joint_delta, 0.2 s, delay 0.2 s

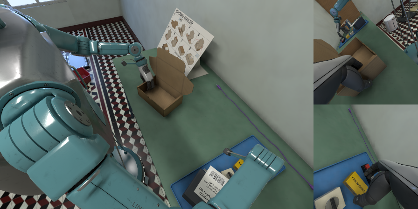R joints 21 55 -15 80 47 -56 -3, 488 -523 855, -10 -19 -98, 99 4 -11, 66, tips 15 6 124, 21 87 126, 4 87 125. L joints 44 29 -54 83 73 -67 -54, 453 108 823, 0 6 -100, -3 100 6, 9, tips 16 -38 124, 21 -62 125, 4 -61 123. Torso joints 355. Base. Camera 121 -430 1467, 36 49 -79, 78 -62 -2

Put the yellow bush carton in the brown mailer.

R499489495482494516493501t500500500i500500500m500500500 L511535523599493478585530t500519500i500484500m500484501 B500500500
